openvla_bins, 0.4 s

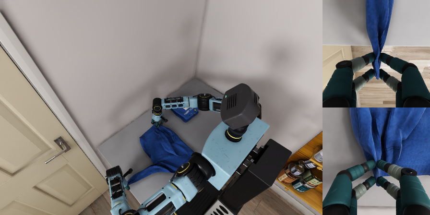R -23 123 1327, 1 65 76, -69 56 -47, 0, tips 18 -8 129, 19 7 128, -19 8 129, -19 -8 129. L -229 472 1038, 1 64 77, 69 55 -47, 1, tips 18 11 129, 19 -7 128, -19 -8 129, -19 8 129. Base. Camera 1146, -2 -65 -76

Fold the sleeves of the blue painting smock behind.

122 138 132 128 133 132 0 128 128 128 128 128 128 128 128 128 128 128 128 128 128 128 128 128 128 0 128 128 128 128 128 128 128 128 128 128 128 128 128 128 128
